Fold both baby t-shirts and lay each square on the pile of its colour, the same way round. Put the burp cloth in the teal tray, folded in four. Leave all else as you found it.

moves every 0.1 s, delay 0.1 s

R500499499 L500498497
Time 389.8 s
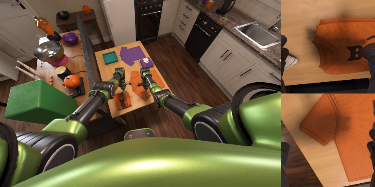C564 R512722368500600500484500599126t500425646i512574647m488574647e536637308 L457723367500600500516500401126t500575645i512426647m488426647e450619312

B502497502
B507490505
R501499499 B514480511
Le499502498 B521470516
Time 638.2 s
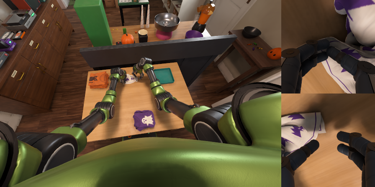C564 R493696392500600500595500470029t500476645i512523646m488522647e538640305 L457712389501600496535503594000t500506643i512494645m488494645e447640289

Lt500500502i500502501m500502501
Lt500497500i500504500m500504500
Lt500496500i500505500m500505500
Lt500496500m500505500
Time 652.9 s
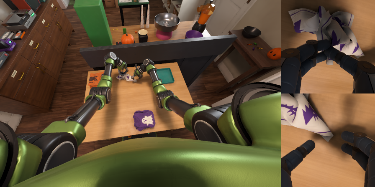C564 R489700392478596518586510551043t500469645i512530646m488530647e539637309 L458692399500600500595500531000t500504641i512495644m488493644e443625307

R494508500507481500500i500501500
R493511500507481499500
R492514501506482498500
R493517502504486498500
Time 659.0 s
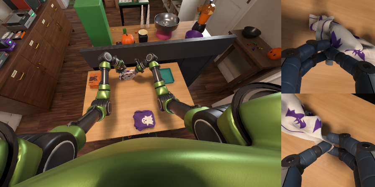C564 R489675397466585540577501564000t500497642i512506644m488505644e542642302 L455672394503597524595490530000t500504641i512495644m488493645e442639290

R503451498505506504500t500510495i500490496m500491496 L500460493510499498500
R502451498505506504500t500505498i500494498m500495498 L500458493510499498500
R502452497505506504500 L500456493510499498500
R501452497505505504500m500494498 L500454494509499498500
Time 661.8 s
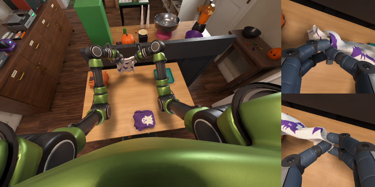C564 R490638396465576554585502552000t500497642i512506645m488505645e543642303 L455638391506587548593478528000t500504641i512495644m488493645e441641287

hold
hold
hold
hold
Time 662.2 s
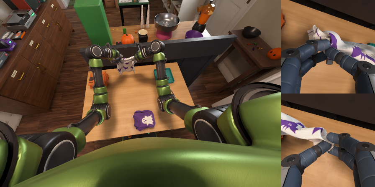C564 R490638396465576554585502552000t500497642i512506645m488505645e543642303 L455638391506587548593478528000t500504641i512495644m488493645e441641287

hold
hold
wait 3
R500500499 L500500499
R501506499502498498500 L500505499
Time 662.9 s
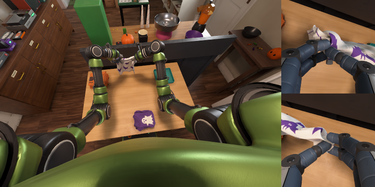C564 R490638396465576554585502552000t500497642i512506645m488505645e543642303 L455638391506587548593478528000t500504641i512495644m488493645e441641287

R501513499504496496500 L500513500499500501500
R501523498506494493500m500493497 L499523500498500501500
R502529497508492491500 L499530500497500501500
R502534497509491490500 L499534499497500501500
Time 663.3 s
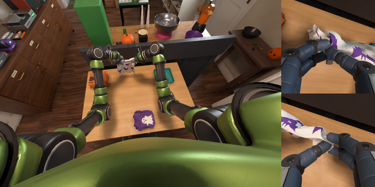C564 R491644396466575556582495556000t500496642i512506645m488505645e543643301 L455644391506588547594479528000t500504641i512495644m488493645e441642286

R502535495510491489500 L499534498497501501500
R503534492510491488500 L500533494497501502500
R504533488509491488500 L501532490497502502500
R504530484508491488500 L502530485498502502500
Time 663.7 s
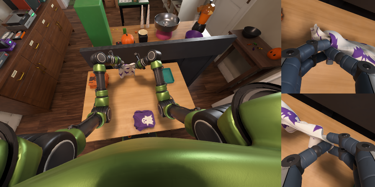C564 R492657394470572562573475564000t500496642i512506645m488505645e543647294 L455657390505590543594482528000t500504641i512495644m488493645e442644282

R504528479506491489500 L502529481497502502500
R505524475504492490500 L503525476497501502500
R506522472503493491500 L504521473497501503500
R506520471502494491500 L505519471497501503500
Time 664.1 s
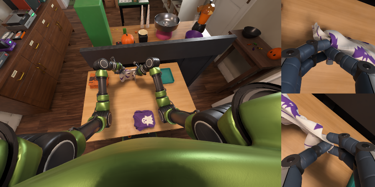C564 R494667386472572564562463569000t500496642i512506645m488505645e545650285 L456667383503592540595485527000t500504641i512495644m488493645e443648275

R506519470502495492500 L505519470496501502500
R506519470502495493500 L504520471496501501500
R506521471501496494500 L504521471496501501500
R505521472500496495500 L504521472497501501500
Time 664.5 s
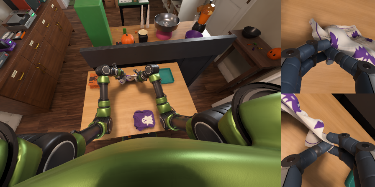C564 R496674376475573564554456572000t500496642i512506645m488505645e547653276 L458674373502593535596488526000t500504641i512495644m488493645e444651266

R505522472499496495500 L504521473497501501500
R505522472498496495500 L504522473497501501500
R505522472498496496500 L505522473496501501500
R505522473498497496500 L505523473496501501500
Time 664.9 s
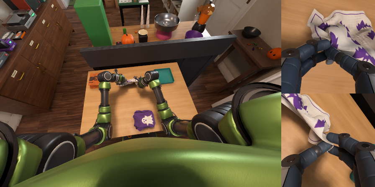C564 R497681368476575562549454574000t500496642i512506645m488505645e549654270 L459680365501595532596490526000t500504641i512495644m488493645e444653260

R505523473498497496500i500493497 L505523474496501501500
R505523473497498496500 L504524474496501501500
R505524473497498497500 L504524474496501501500
R505523474497498497500 L504525475496501501500
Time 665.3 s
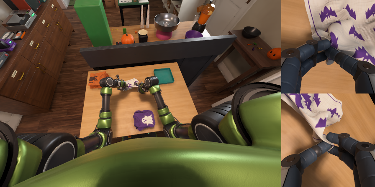C564 R499689359478578559544454577000t500496642i512506645m488506645e551655262 L461689356500596528597492525000t500504641i512495644m488493645e445654252

R505524474496497497500 L504525475496501501500
R504523475496498497500 L504525475495501501500
R504523475495498497500 L504525475495501502500
R504523475495499497500 L503525474495501502500
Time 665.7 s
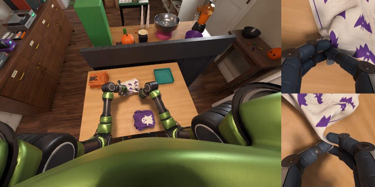C564 R501699349479581554540456581000t500496642i512506645m488506645e555655255 L462699346499598522597495524000t500504641i512495644m488493645e445655244

R504523475494499498500 L503525475495501501500
R504523476494499498500 L503523476494501500500
R503520478494499498500 L503521478494502500500
R503516482495499499500 L502517482
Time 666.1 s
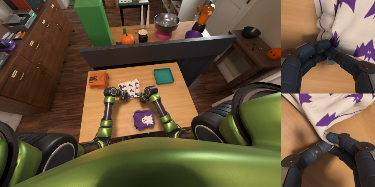C564 R502706342481585549538460584000t500496642i512506645m488506645e556655252 L463707339499599516597498523000t500504641i512495644m488493645e445655240

R502512486496499499500 L502514486497501501500
R502507491 L501507492498500500500
hold
R501500499499500500500 L500500498
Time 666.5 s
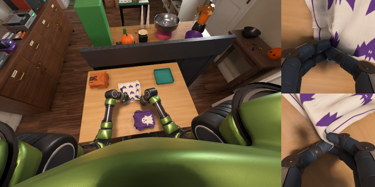C564 R503710337482587545536463586000t500496642i512506645m488506645e557655250 L464711334499599512598499522000t500504641i512495644m488493645e445655238

R500499500
hold
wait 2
R501499499 L500500499499500500500
R502499499 L500500500498499500500t500488493i500509495m500512494
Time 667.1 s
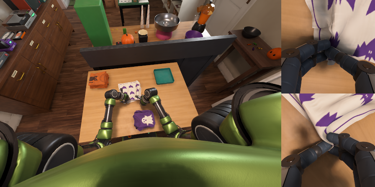C564 R503710337482588544537464586000t500496642i512506645m488506645e557655250 L464711334499599512598498522000t500504641i512495644m488493645e445655238

R503500499 L499500500497499500500t500503501i500497501m500500499
R504500500 L498500500497499500500t500512504i500490503m500492502
Rt500504498i500496498m500495498 L497500499497499500500t500520505i500483503m500484502
R503499500t500496501i500502500m500502500 L496500498497499499500t500513504i500489502m500490502
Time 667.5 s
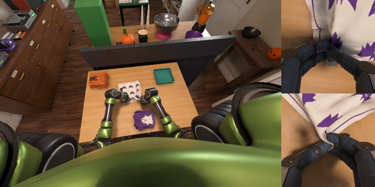C564 R504710337481588544537464586000t500496642i512506645m488506645e557655250 L463711334499600509597499523003t500510643i512490645m488490645e445655239

R502499499t500490503i500507501m500507501 L496499498496499499500t500515502i500488501m500488501
R502499498t500490503i500507501m500508501 L495499498496499499500t500504500i500496500m500496500
R502499497499500500500t500489502i500509501m500509501 L494499498497499500500t500508499i500491500m500491500
R502500497498500500500t500494501i500505501 L494500497498499500500t500502499i500497500m500497500
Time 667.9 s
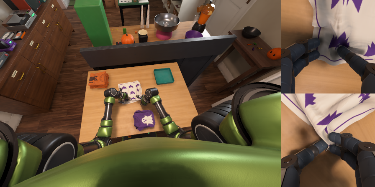C564 R504710337481588544537464586007t500487645i512512646m488512646e557655249 L462711334500600504597499524030t500525646i512477647m488477647e445655241

R503500497497500500500t500494500i500505500m500506500 L494500497t500507500i500492500m500492500
R504500496497499499500i500504500 L494500498499499500500i500495500
R505499495497499499500t500496500i500504500m500504500 L494500498499500500500
R506499494496499499500t500496500i500504500m500504500 L494499498t500503500i500497500m500497500
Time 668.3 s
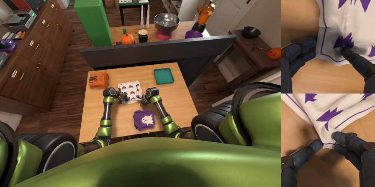C564 R505710337482589542536467587019t500481645i512517646m488518646e557655250 L460712333500600503597499525042t500531646i512471647m488471647e445655241

R509499491495500500500t500496500 L493498496
R513498488495500500500t500494500i500504500m500504500 L491495495t500502500i500498500m500498500
R517494487493503501500t500496500 L485489496
R520488488492506501500t500497500i500503500m500503500 L480482499m500499500
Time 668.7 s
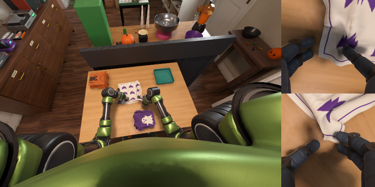C564 R509710333482591536536472589029t500476645i512522647m488522646e557655248 L457711332500600502597499525048t500534646i512468647m488468647e445655240

R517483492491512503500t500499500 L478479503
R513481495492516505500i500502500m500502500 L480479507t500499500
R508481498492519506500 L483481509
R507481498493520506500t500499500i500502500m500502500 L486482510i500501500m500501500
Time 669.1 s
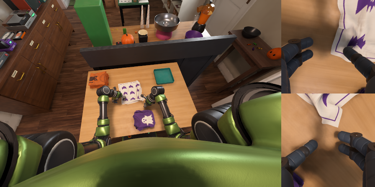C564 R514705331483594530547481586033t500474645i512524647m488524646e557655247 L450705333500600502597499525049t500534646i512468647m488467647e444655242

R506481499493521505500 L487482511
R507481500493521505500t500498500i500502500m500502500 L488482513
R507481502492521505500 L488482515
R508482504492521504500t500498500i500502500m500502500 L488482518t500499500m500501500
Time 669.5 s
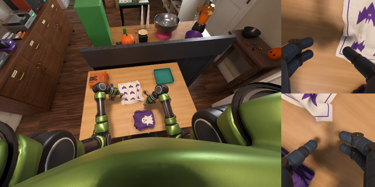C564 R517698331483595525570494571037t500473645i512526647m488527647e556655246 L445698338500600502597499525048t500533646i512468647m488468647e443655249

R508482507492521503500t500498500i500502500 L488482521499502500500
R507483509493520502500t500498500i500502500m500502500 L489482524i500501500
R506483511493521501500i500502500 L490483526499504500500
R505484512493521500500t500498500i500502500m500502500 L491484527500504500500
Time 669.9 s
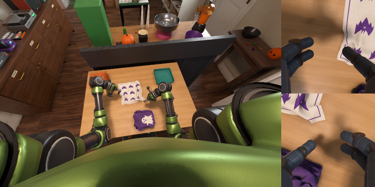C564 R519692333486597520586502552041t500470645i512528647m488528647e555655248 L441692345500600501597499523046t500532646i512469647m488469647e441653259

R505485514493520499500 L492485528500504500500
R505487514494518498500 L493486527499504500500t500499500m500501500
R504489512496515498500i500501500m500501500 L495489524
R503492509497511499500 L496492518500502500500
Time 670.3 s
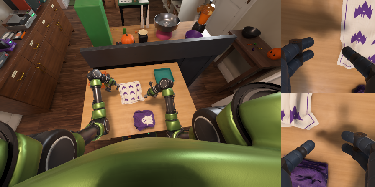C564 R521687338491599514595504530044t500469645i512530647m488530647e554655253 L438687355500600500598500518046t500532646i512469647m488469647e438649271

R501495505499507500500 L498495510
hold
hold
hold
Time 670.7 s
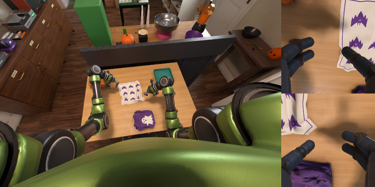C564 R522685340493599513598504522044t500469645i512530647m488530647e554655254 L437685359500600500599499517045t500532646i512469647m488469647e437648273

hold
R493500500499500499500 L507500503
R484500500498500498500i500499500m500499500 L515501508500500501500i500501500m500501500
R473501500498500498500 L524502514
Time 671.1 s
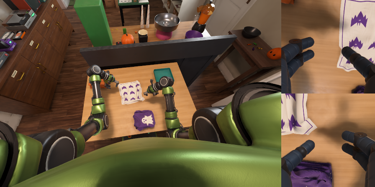C564 R521686340493599513598504521044t500469645i512530647m488530647e554655255 L438686360500600500598500517045t500532646i512469647m488469647e438648274

R466503500498500498500t500501500 L530503518t500499500
R463505500497499498500 L533504520500499500500i500501500m500501500
R462508500497499498500i500499500 L535506520
R462509500497500498500t500501500m500499500 L534509520500499501500t500499500i500502500m500501500
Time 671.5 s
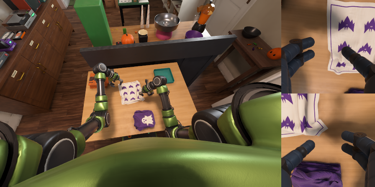C564 R509687340496599509598502522043t500469645i512530647m488530647e553655260 L448687366499600500598501518044t500531646i512470647m488470647e441646279

R462512499497500498500 L534511519500499501500i500501500
R463513499497500499500t500504499i500497499m500497499 L533514519t500495499i500504499m500503499
R464516499497500499500t500501500i500499500m500499500 L532516518501498500500t500499500i500501500m500501500
R466518500497500499500t500503500i500497500m500497500 L531518518501498500500t500496499i500504499m500503499
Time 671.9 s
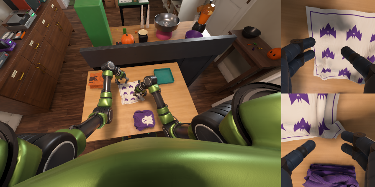C564 R496691340499600505598500522039t500472645i512528646m488528646e549655265 L460692373498600499598502519039t500528645i512472647m488472646e445643285

R468521499496500499500t500499500i500501500m500501500 L530520517501498500500t500499500i500501500m500500501
R471525499t500503500i500498500m500498500 L527524515t500500501m500501500
R476529499497500500500t500499500i500500501m500500501 L523529512500499500500t500501500i500499500
R484532499i500499500m500499500 L515531508500499500500t500501500
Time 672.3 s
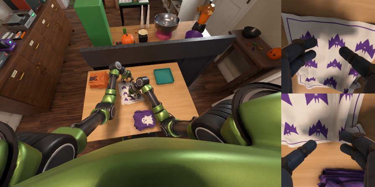C564 R485699340501600501598499522037t500473645i512527646m488527646e546654270 L470699379498600499598502521037t500528646i512474646m488473647e449640290

R492532499t500499500 L508531504
R497526499 L502525501
R500518499i500501500m500501500 L501518499501500500500
R500510499i500501500m500501500 L500510499
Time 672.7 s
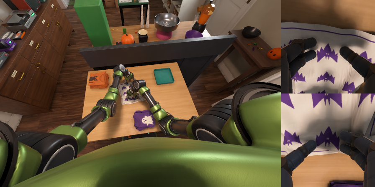C564 R482709339501600500598499522037t500472645i512526647m488526646e545654270 L473709381498600499598502522038t500528645i512473646m488473646e450638293

R501506499 L500506499
R500503499
hold
hold
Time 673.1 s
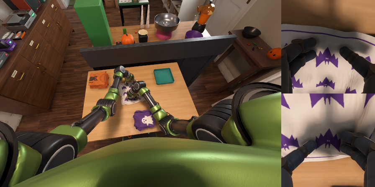C564 R482712340500600500598500522038t500472645i512527646m488527646e545654270 L473712381498600500598502522037t500528645i512473646m488473646e450638293

hold
Rt500506499i500496499m500496499 Lt500495499i500504499m500504499
Rt500512497i500491498m500491498 Lt500489497i500509498m500509498
Rt500517495i500487497m500487497 Lt500484495i500512497m500512497
Ri500489498m500489498 Lt500488497m500509498
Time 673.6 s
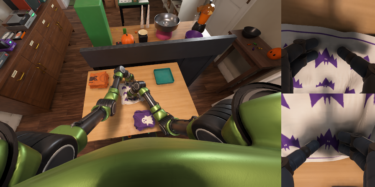C564 R482712340501600500598499522025t500480643i512522645m488522645e545654271 L473712381498600500598502522025t500521643i512478645m488478645e450638293

Rt500505499i500494499m500494499 Lt500496500i500504500m500504500
Rt500499501i500499500m500499500 Lt500501501
Rt500494503i500504502m500504502 Lt500506503i500497502m500497502
Rt500490504i500508503m500508503 Lt500509503i500494502m500494502
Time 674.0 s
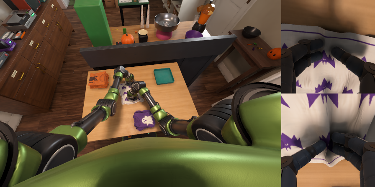C564 R482712340500600500598500522010t500487642i512514644m488514644e545654270 L473712381498600500598502522013t500514642i512484644m488484644e450638293

Rt500490504i500508503m500508503 Lt500509503i500493502m500493502
Rt500492502i500508502m500508502 Lt500507502
Rt500493501i500506501m500506501 Lt500506502
Rt500494501i500505501m500505501 Lt500505501
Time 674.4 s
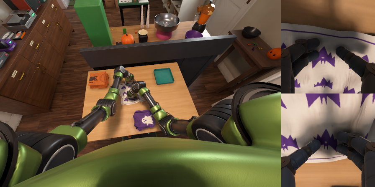C564 R482712340500600500598500522028t500477645i512522646m488522646e545654271 L473712381498600500598502522027t500522645i512477647m488478647e450638293

Ri500504501m500504501 Lt500505501
Rt500502500i500499500m500499500 Lt500499500i500502500m500502500
Rt500508498i500494499m500494499 Lt500494499i500504499m500505499
Rt500514495i500489497m500489497 Lt500490497i500507498m500507498
Rt500514495i500488497m500489497 Lt500491497i500507498m500506498
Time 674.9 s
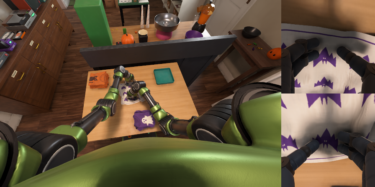C564 R482712340500600500598500522023t500480644i512520646m488520646e545654271 L473712381498600500598502522024t500521645i512479646m488480646e450638293

Rt500512496i500489497m500489497 Lt500491497i500507498m500507498
Rt500505499i500495499m500495499 Lt500495499
Ri500497500m500496500 Lt500493498i500506499m500507499
Rt500498502i500500501m500500501 Lt500495499
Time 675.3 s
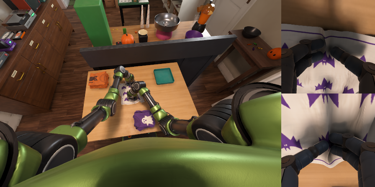C564 R482712339500600500598500522000t500493640i512510643m488510643e545654270 L473712381498600500598502522008t500511642i512486644m488486644e450638293

Lt500493498i500506499m500506499
Rt500498502i500501501m500501501 Lt500496499
Rt500503500i500497500m500497500 L500500499t500496499i500505499m500504499
R500500499t500505498i500496499m500496499 Lt500497500
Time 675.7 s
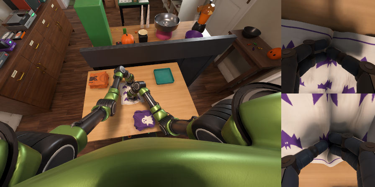C564 R482712340500600500598500522001t500491642i512510644m488509644e545654270 L473712381498600500598502522000t500506641i512491644m488492644e450638293

Rt500511495i500491497m500491497 Lt500495499i500505499m500505499
Ri500492497
Rt500512494i500489496m500490496 Lt500489495i500510496m500510496
Rt500512494m500490496 Lm500509496
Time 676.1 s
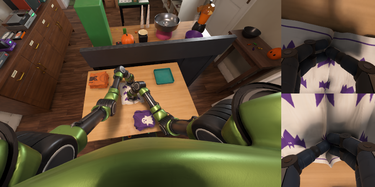C564 R482712340500600500598500522000t500495641i512507643m488506644e545654270 L473712381498600500598502522000t500505641i512492644m488493644e450638293

Rt500517491i500486493m500486493 Lt500483490i500516493m500515493
R500500499t500518489i500485492m500485492 Lt500481489i500518492m500516492
Rt500518489i500484492m500484492 L500500499m500517492
Rt500518489 Lt500481488i500518491
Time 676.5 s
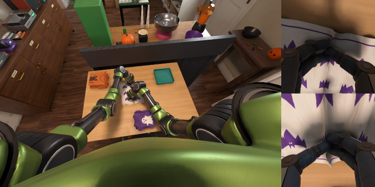C564 R482713340500600500598500522000t500496641i512506644m488506644e545654270 L473712381498600500598502522000t500504641i512493644m488495644e450638293

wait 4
R501494499 L500494500
R501487498501500500500 L500487500500500499500
R501477498502500500500 L500477500501500498500
R500470497504500501500 L500470500
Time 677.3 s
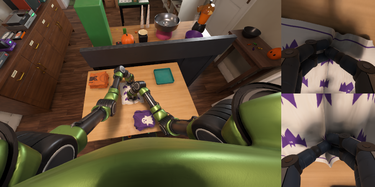C564 R482710339500600501598500522000t500496641i512506644m488505644e545654269 L473710381499600499598502522000t500504641i512493644m488495644e449638292

R501466497505500501500 L499466500
R501465498505499501500 L499465501501499500500
R502465499506498501500 L498464501502498500500
R503465501507497502500 L498464502504497500500
